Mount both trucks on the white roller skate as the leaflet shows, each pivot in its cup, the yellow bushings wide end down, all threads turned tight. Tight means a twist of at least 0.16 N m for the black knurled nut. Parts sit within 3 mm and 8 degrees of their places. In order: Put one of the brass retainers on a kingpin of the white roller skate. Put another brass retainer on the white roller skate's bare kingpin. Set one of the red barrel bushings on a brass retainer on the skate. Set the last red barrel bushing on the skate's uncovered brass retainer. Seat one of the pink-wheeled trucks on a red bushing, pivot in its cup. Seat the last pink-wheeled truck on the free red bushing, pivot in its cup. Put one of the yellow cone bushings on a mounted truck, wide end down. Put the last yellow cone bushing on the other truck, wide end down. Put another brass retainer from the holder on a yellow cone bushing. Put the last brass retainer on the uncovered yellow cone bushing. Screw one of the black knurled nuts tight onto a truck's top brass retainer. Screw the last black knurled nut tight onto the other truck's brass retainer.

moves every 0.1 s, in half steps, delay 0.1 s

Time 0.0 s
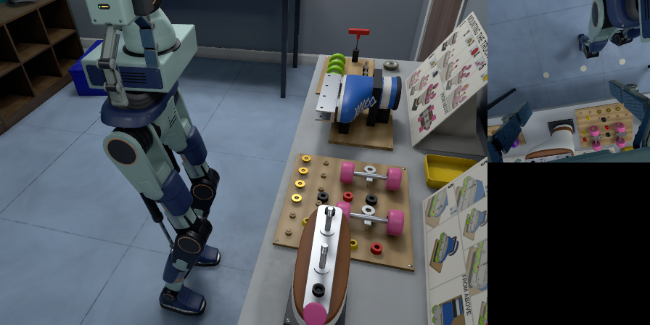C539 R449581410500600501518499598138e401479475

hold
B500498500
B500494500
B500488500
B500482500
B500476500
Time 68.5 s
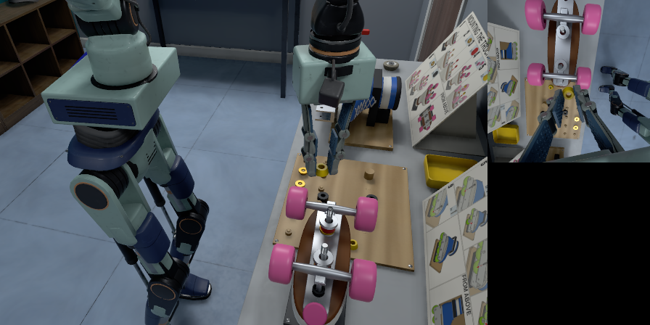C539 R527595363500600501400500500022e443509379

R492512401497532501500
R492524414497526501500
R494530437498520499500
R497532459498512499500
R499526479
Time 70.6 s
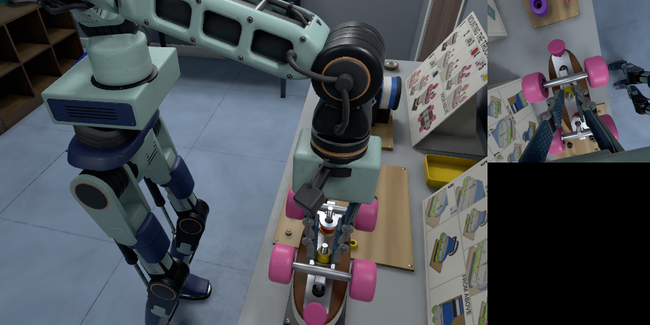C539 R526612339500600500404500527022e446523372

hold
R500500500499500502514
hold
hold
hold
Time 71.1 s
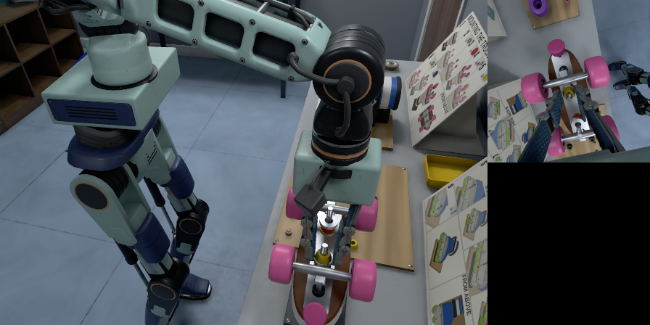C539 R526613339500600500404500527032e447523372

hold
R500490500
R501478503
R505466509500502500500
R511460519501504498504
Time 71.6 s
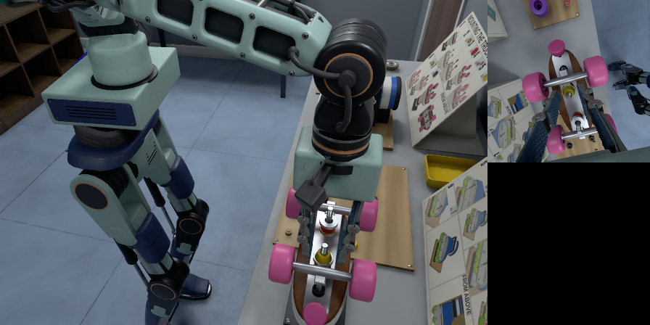C539 R526609340500600500404500527036e447521373

R525460541500510500500
R538464565500518500500e525464527
R551472584500526500500
R552482591500534500500
R554496590500538500500
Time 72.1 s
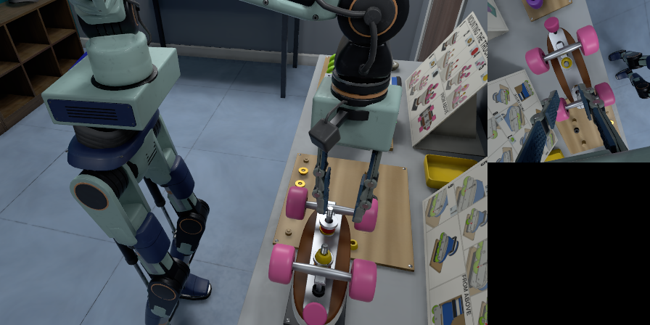C539 R534600353500600500408500540040e451514378

R556510591502538501500
R553528589502540501500
R547546578501540498500
R538568565501538498500
R530586550501540498500e546522511
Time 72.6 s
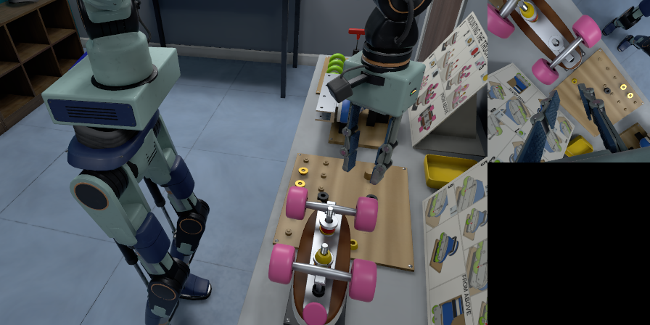C539 R548606377500600500429500571040e464511385

R521600534501540498500e544528505
R512604521501538498500e533544491
R506606510501540498500e526560482
R505606504500540500500e527560486
R502592501498534499500
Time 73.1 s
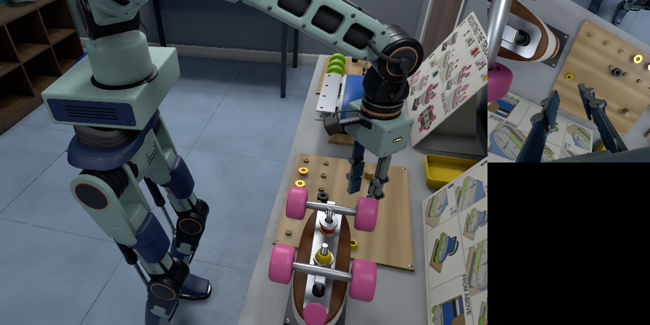C539 R553635386499600500464500593040e477526384

R499582502499528497500
R498562499501520498500
R498548499501514498500
R501532498
R501522498498502499500
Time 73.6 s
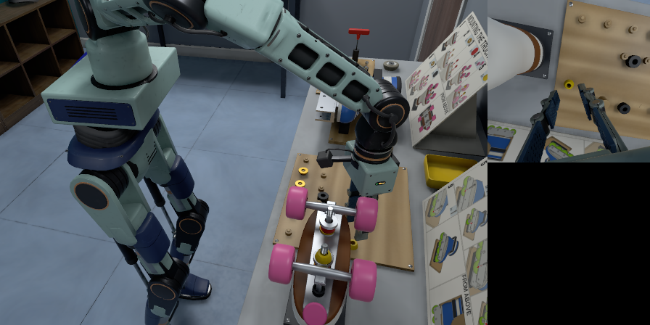C539 R553654386500600500485500599040e481535383

R500510500
R499504502
hold
hold
R500510500
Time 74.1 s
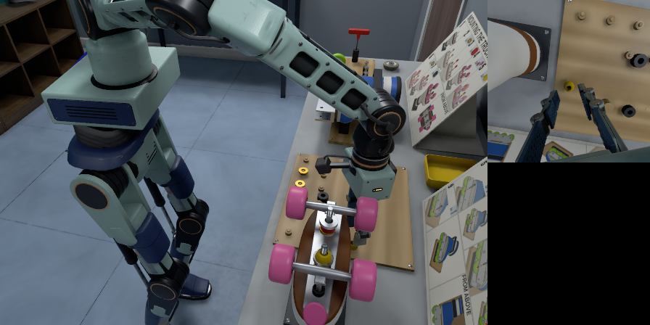C539 R553656386500600499485501599040e482535383

R500522500
R500534500
R500536500
R500530500
R500518500500500500500
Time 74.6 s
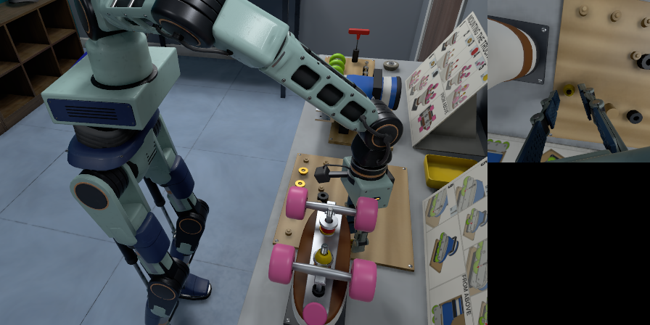C539 R553663386500600500485500599040e483540383

R500510500
hold
hold
R500500500500500500460
hold
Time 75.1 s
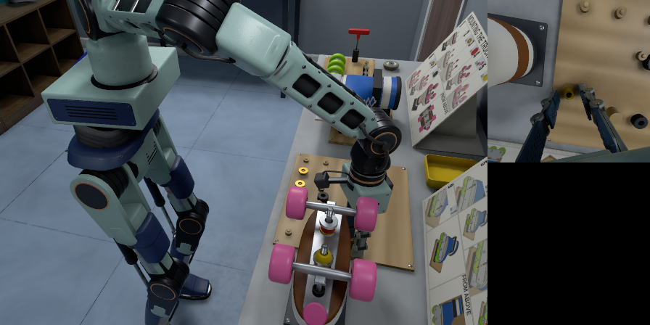C539 R553665386500600500485500599040e484542383

hold
hold
hold
hold
hold
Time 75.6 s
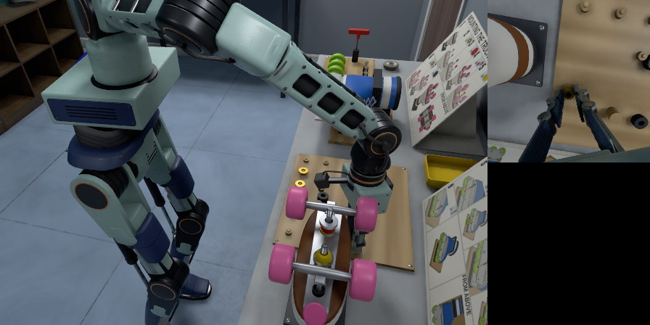C539 R553665386500600500485500599022e484542383

hold
R500490500
R500478500
R500458500500496500500
R500438500500492500500
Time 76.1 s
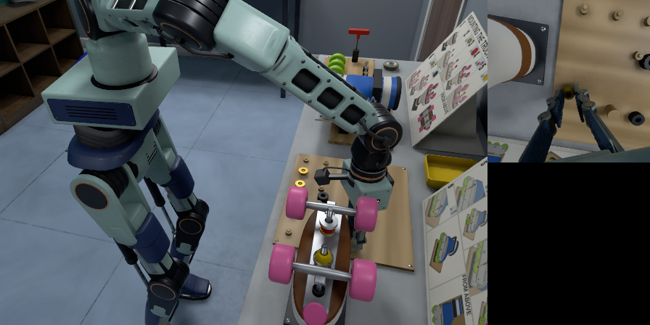C539 R553660386500600500484500599022e483538383

R498420499500484500500e479448503
R497406496502474501500e474446503
R495400496501466503500
R495396493501460503500
R492398489502456501500
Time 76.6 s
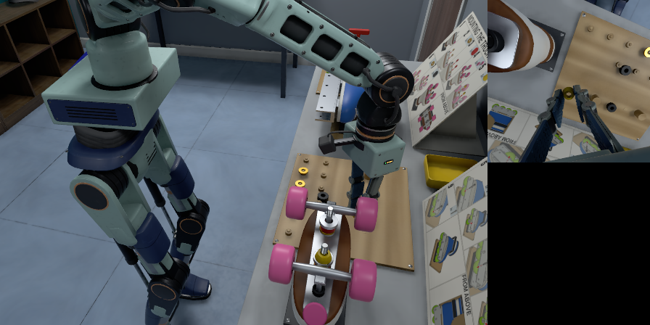C539 R553638385500600500462501593022e476526383

R489396486500456500500
R484400479499456502500
R478404472499454502500
R470414461502454501500
R462428451502456501500
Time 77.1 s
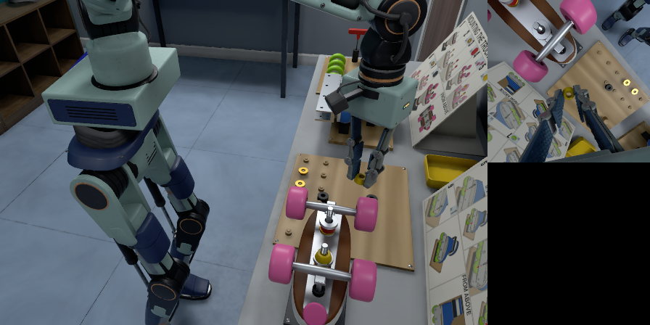C539 R547608379501600500424501565022e462514382

R451446437499456502500
R445466429499456502500e448492484
R448484433502462501500
R455498441500468500500
R467510458499478502500
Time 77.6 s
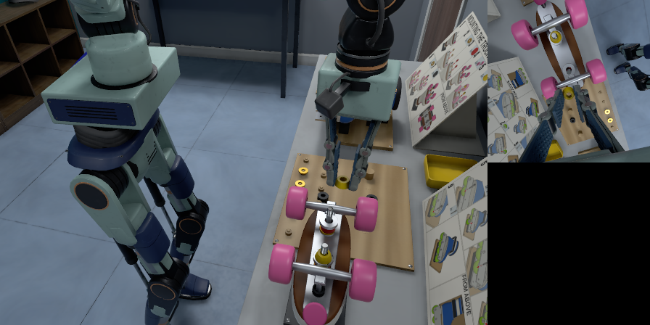C539 R535599363501600501406500535022e451512378

R479516474499488502500
R489520486
R495518496
R500510500
R502504501
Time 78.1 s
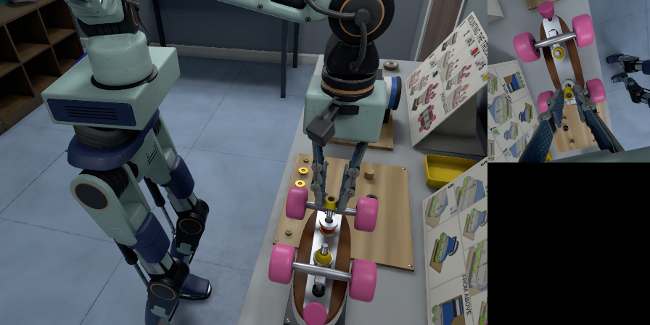C539 R530604358500600500404500527022e447515376

hold
hold
R502500501500498500500
hold
R500500500
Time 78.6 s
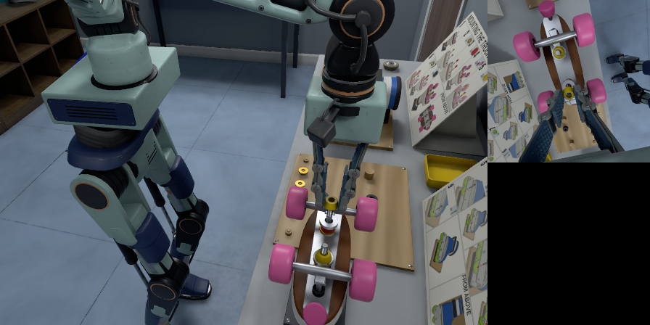C539 R531604358500600500404500526022e447516376

hold
R500504500
R500510500
R500514500
R500518500
R500526500
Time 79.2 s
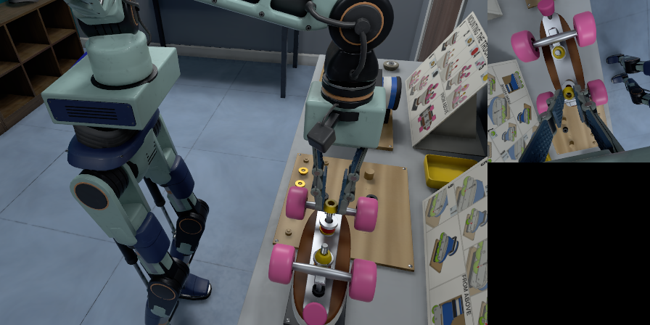C539 R531606358500600500404500526022e447516375

R500532500
R500526500
R500518500
R500510500
hold
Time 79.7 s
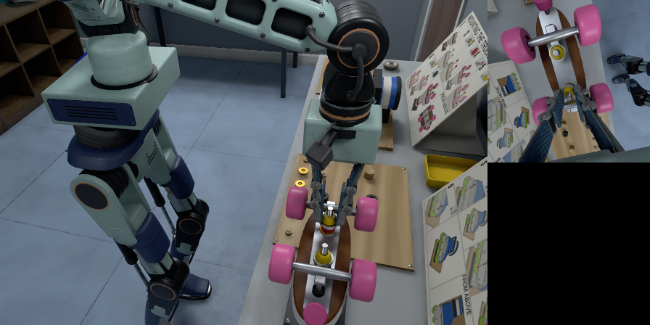C539 R531613358500600500404500526022e448519374

hold
R500502500500500500514
hold
hold
hold
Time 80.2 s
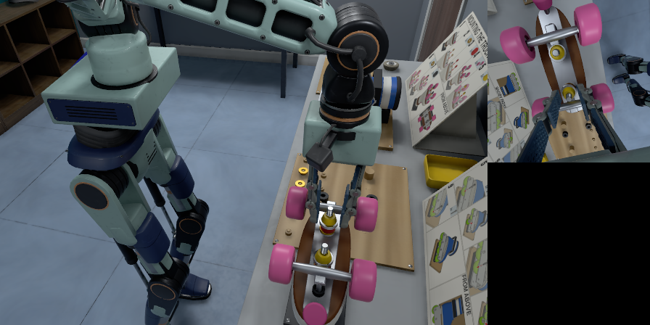C539 R531613358500600500404500526036e448520374

R500494500
R500482500
R498466504
R500450509
R501450525500500500504
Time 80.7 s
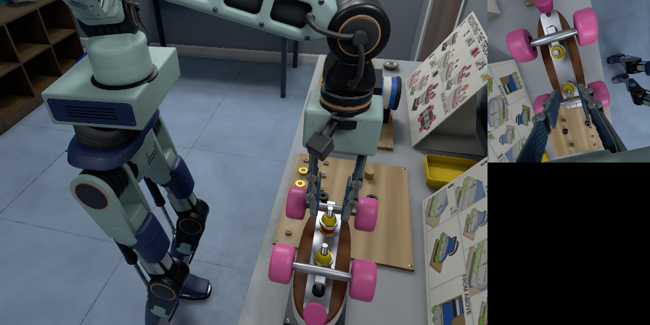C539 R530608358500600500404500526036e447518374

R504460548
R503482572
R504504593
R503520606e510474520
R506530605e519480520
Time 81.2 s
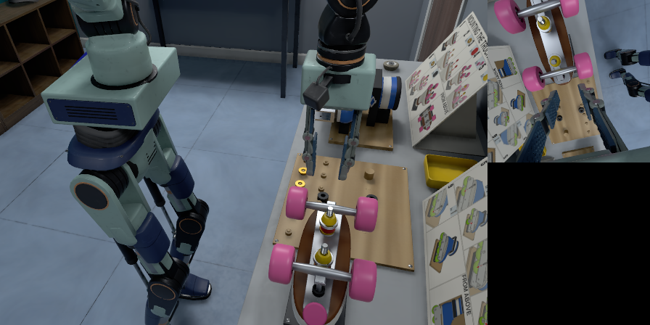C539 R531602376500600499404500526040e446510379

R506540605
R505546602
R504548599
R502552598
R503556597
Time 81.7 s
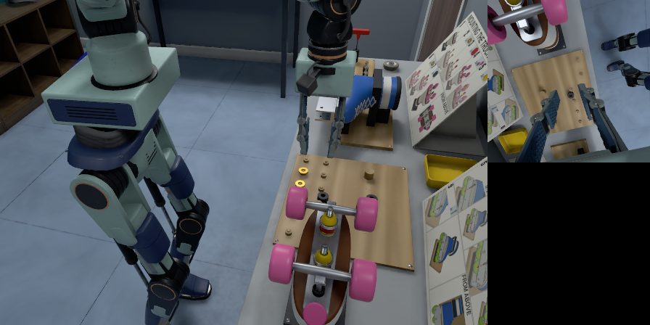C539 R532616407500600499404500527040e457507385

R505558596
R504562595
R503564592
R503566588
R504570584
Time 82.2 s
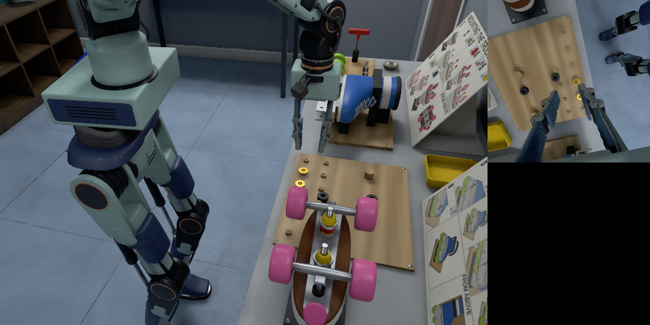C539 R533633433499600499404500527040e475513391

R502572574
R502570561
R502560543e542548509
R500552529e529550496
R500540513
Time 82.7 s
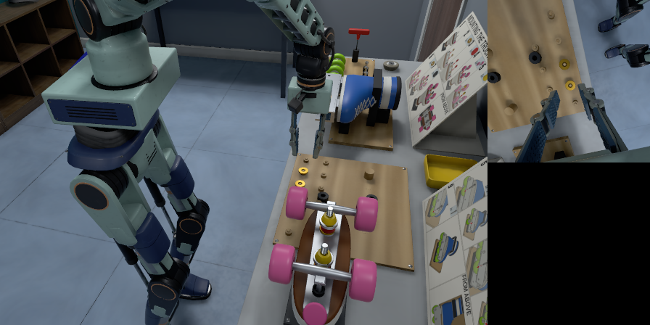C539 R534651447499600500404500527040e490526396

R500526504
R501514503
R500508500
hold
hold
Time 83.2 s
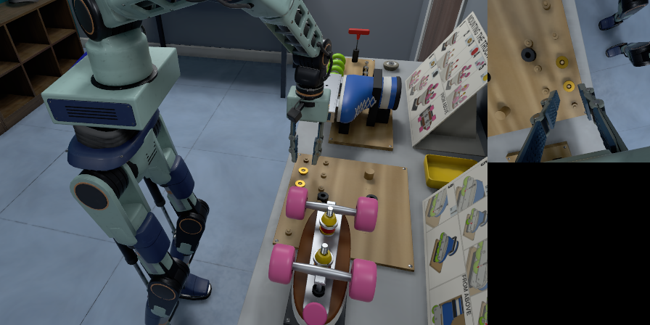C539 R534655448500600500404500527040e492529396

hold
R501510498
R499522497
R496532498
R498536499
R498530499
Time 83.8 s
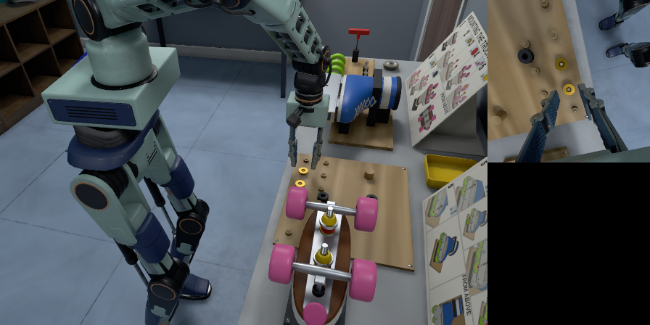C539 R533661448500600500404500526040e494533396

R500518500
R500508500
R500504500
hold
hold
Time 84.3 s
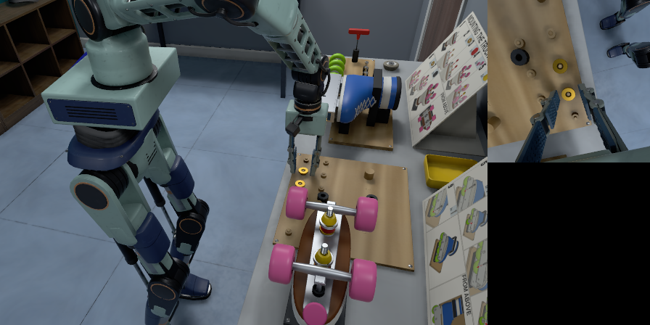C539 R533664448500600500404500527040e495535396

R500500500500500500460
hold
hold
hold
hold
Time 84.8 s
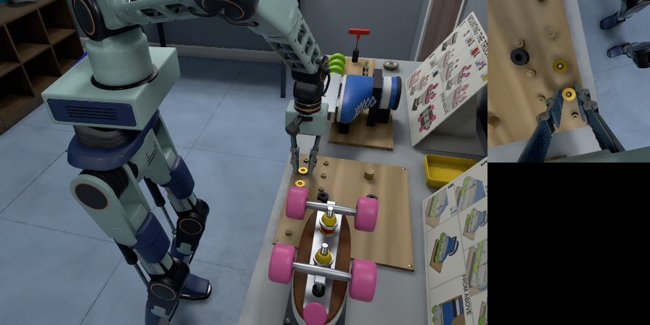C539 R533664448500600500404500527025e495535396

hold
hold
hold
R500492500
R501478498
R500458491
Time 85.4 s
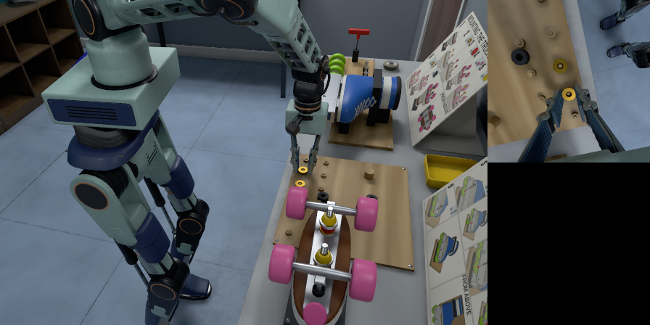C539 R533662447500600500404500527025e494533396

R499442484
R498428468
R496420452
R495418440
R495422431
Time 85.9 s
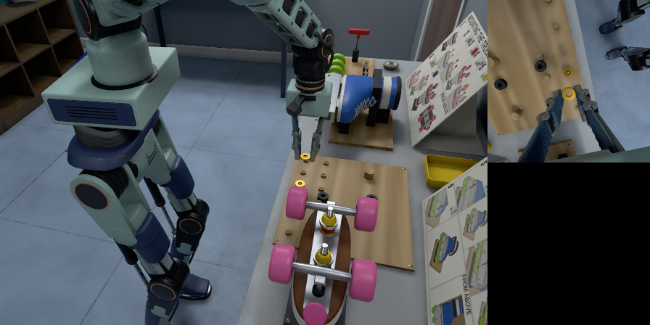C539 R532642437500600500404500527025e480520390

R496424425
R495428422
R494432420
R495436418
R494438415500500500500
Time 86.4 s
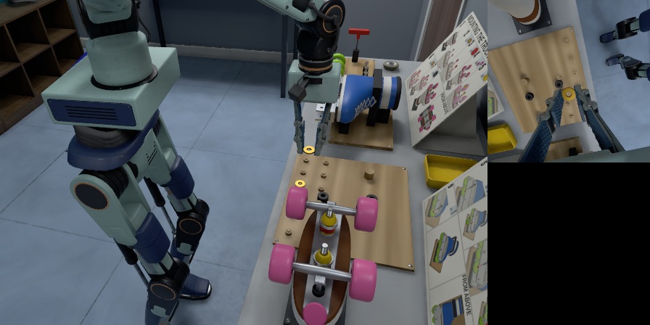C539 R531624418500600500404500526025e464512384

R495442413
R495446409
R493450408
R493454404
R493460404
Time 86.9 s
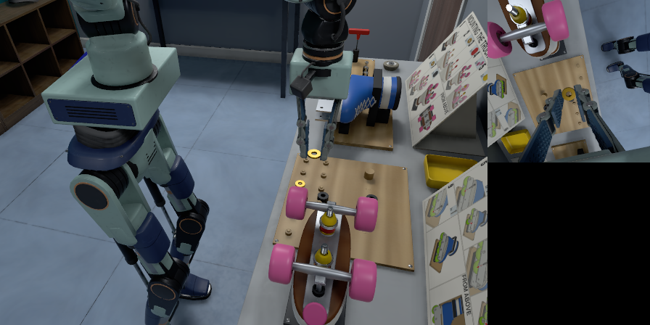C539 R529609394500600500404500526025e449509380

R494466402
R493470399
R494476397
R493482399
R493490399
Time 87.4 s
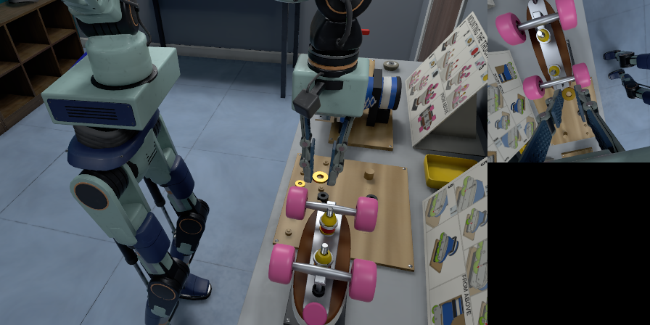C539 R527600366500600501404500526025e442512377

R493494399
R492502410
R494510424
R497516445
R498522466
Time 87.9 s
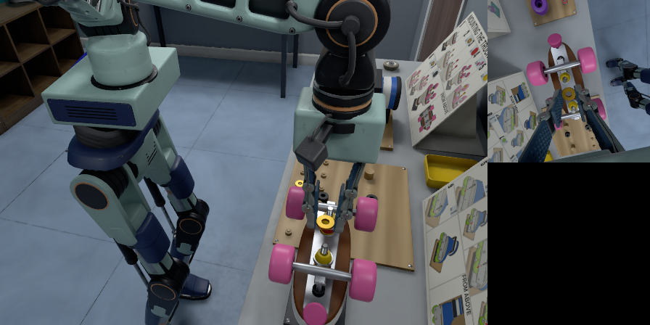C539 R526601342500600501403500526025e443520372

R499520484
R500516496
hold
R500504500
R500502500
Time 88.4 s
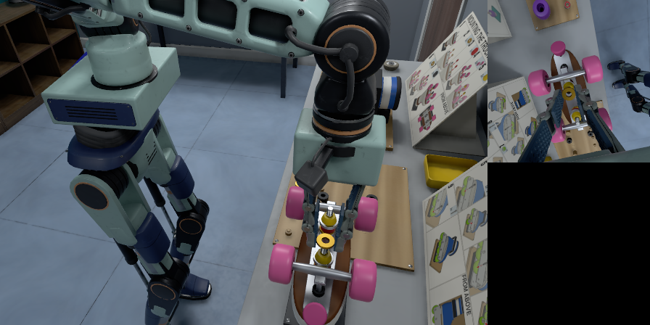C539 R526605339500600500404500526025e444523371

hold
hold
R502504501
R502510501
R500518500
R499522502
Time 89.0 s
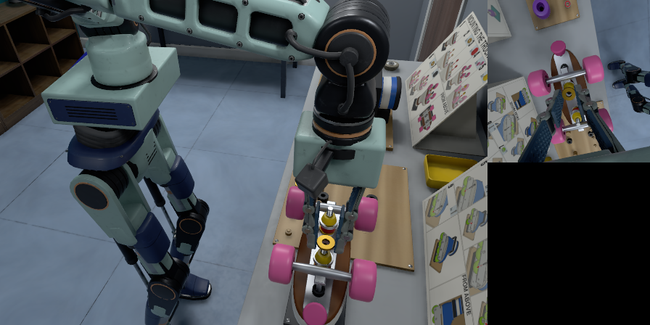C539 R526606339500600500404500526025e445524371

R500522500
R500518500
R500510500
R500504500
hold
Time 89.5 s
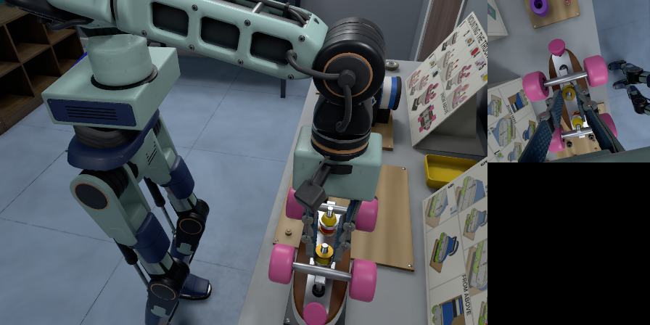C539 R526611339500600500404500526025e445526370

hold
R500502500499500502511
hold
R500502500500500500500
hold
R500492500
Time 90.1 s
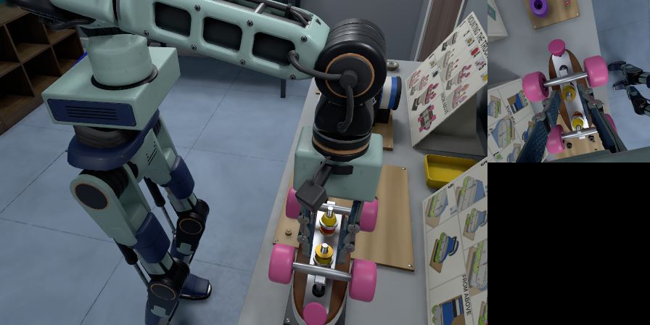C539 R526611339500600500404500526036e445526370

R502482501e504486506
R500470509
R500458527
R502454552500500500504
R504454580
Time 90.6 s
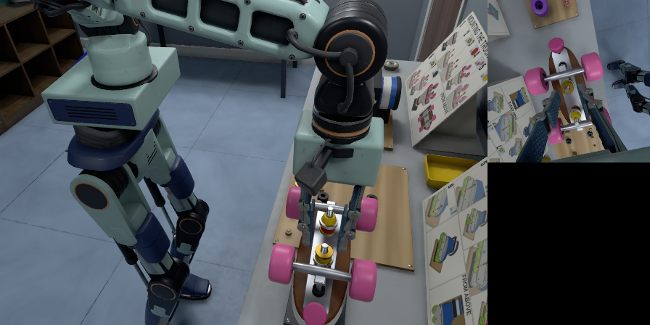C539 R526605342500600500404500526036e444522372

R504468597
R506486607
R506508609
R506526607
R506540603
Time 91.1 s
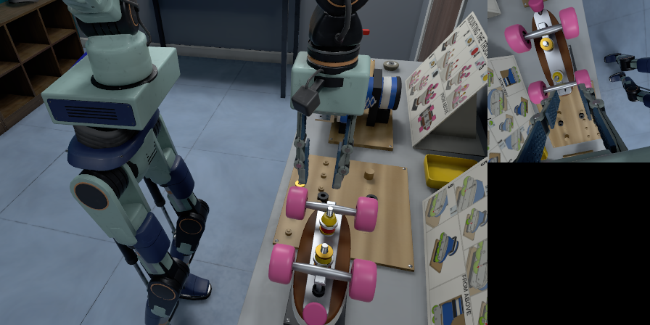C539 R527600371500600499404500526040e442510378

R506550598
R505558596
R505562591503500499500
R503568590
R504568584
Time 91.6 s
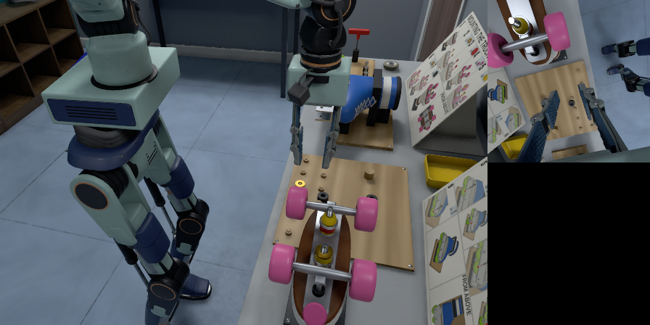C539 R528613395500600499404500526040e449510380

R503570581
R503574581
R504576580
R503576577
R502576574e569532522
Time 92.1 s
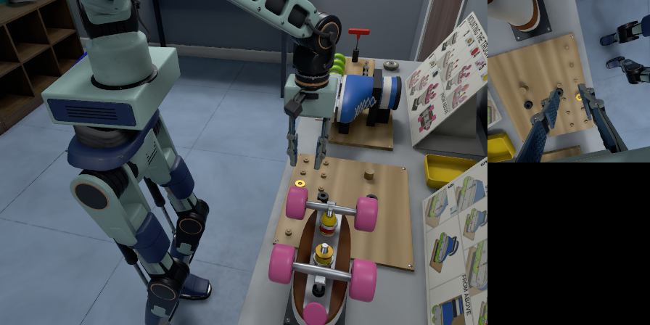C539 R529634418500600500404500527040e465516382

R504568562
R501558549
R501546536
R501534521
R500524509
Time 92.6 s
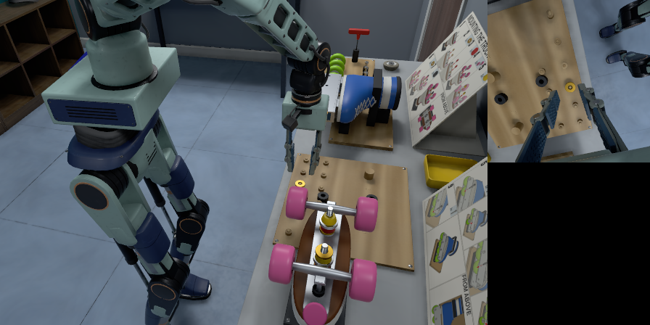C539 R530651434500600500404500527040e481525388

R501514503
R500508500
hold
hold
hold
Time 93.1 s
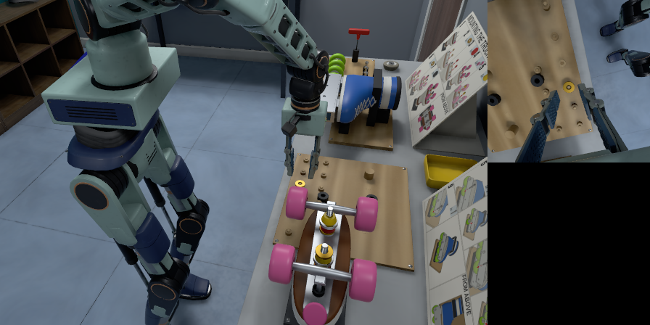C539 R530655435500600500404500527040e483528388

R500510500
R500522500
R500532500
R499536502
R498530499
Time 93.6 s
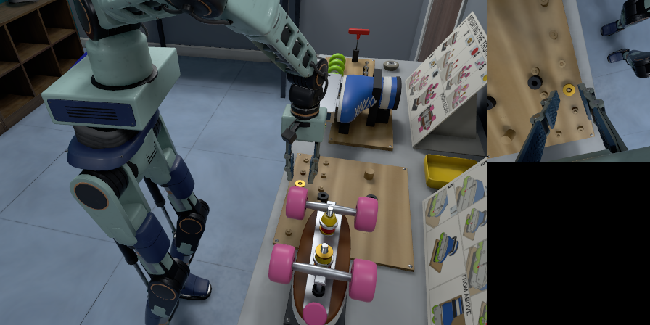C539 R530661435500600500404500527040e485531388

R500518500
R500508500
R500504500
hold
hold
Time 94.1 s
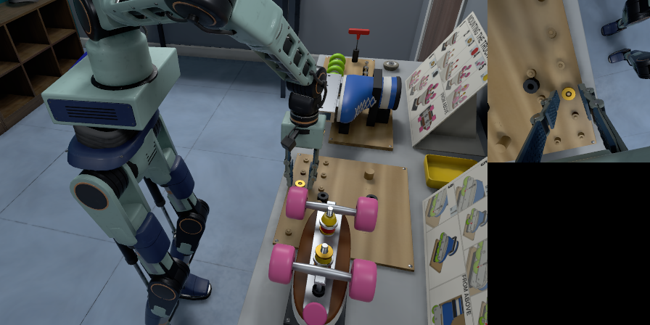C539 R530664435500600500404500527040e487534388

R500500500500500500460
hold
hold
hold
hold
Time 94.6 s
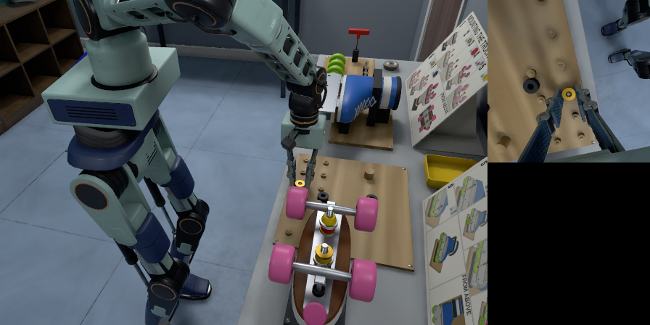C539 R530664435500600500404500527025e487534388

hold
hold
hold
R500490500
R499476497
R499458488
